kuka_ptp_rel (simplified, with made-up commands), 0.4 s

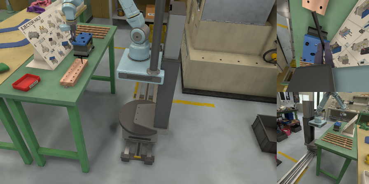R joints 12 25 30 113 -33 54 -109, 499 82 995, 1 -2 -100, 84 55 0, 5. Torso joints 515. Base. Camera -92 1323 1597, 8 -77 -63, -99 -14 4

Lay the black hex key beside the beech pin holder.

PTP_REL {A1 -10.57, A2 -0.45, A3 -6.00, A4 -1.62, A5 3.34, A6 1.52, A7 30.96}
GRIP(0.1)
